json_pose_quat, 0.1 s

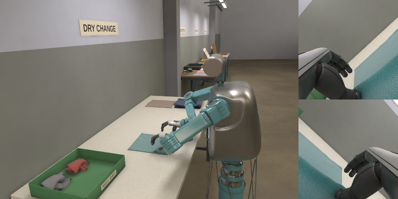R 475 -83 846, 59 1 -81, 81 2 59, 42, tips 15 18 125, 21 75 125, 4 75 125. L 469 137 845, 58 1 -81, -81 -1 -58, 42, tips 15 -18 124, 21 -76 125, 4 -76 125. Base. Camera -5 1443 1539, 35 -90 -26, -93 -35 -5
{"right": {"position": [0.475, -0.083, 0.846], "rotation": [0.218, 0.664, 0.681, 0.220], "gripper": 0.042, "thumb": [0.015, 0.018, 0.125], "index": [0.021, 0.075, 0.125], "middle": [0.004, 0.075, 0.125]}, "left": {"position": [0.469, 0.137, 0.845], "rotation": [0.220, -0.678, 0.668, -0.214], "gripper": 0.042, "thumb": [0.015, -0.018, 0.124], "index": [0.021, -0.076, 0.125], "middle": [0.004, -0.076, 0.125]}, "base": [0.000, 0.000, 0.000]}

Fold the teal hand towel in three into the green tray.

{"right": {"position": [0.476, -0.083, 0.846], "rotation": [0.211, 0.666, 0.682, 0.215], "gripper": 0.040, "thumb": [0.015, 0.021, 0.124], "index": [0.021, 0.074, 0.125], "middle": [0.004, 0.074, 0.125]}, "left": {"position": [0.469, 0.136, 0.845], "rotation": [0.213, -0.680, 0.670, -0.209], "gripper": 0.041, "thumb": [0.015, -0.020, 0.124], "index": [0.021, -0.075, 0.125], "middle": [0.004, -0.075, 0.125]}}
